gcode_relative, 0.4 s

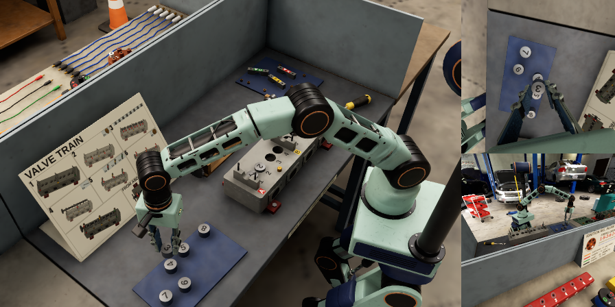R 544 348 123, -1 0 -100, 99 15 -1, 32. Base. Camera 168 914 1140, 24 -66 -72, -94 -34 0

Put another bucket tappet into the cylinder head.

G91 G1 X-30.5 Y-80.5 Z25.4 A-0.1 B-0.1 C-5.1 S24.5
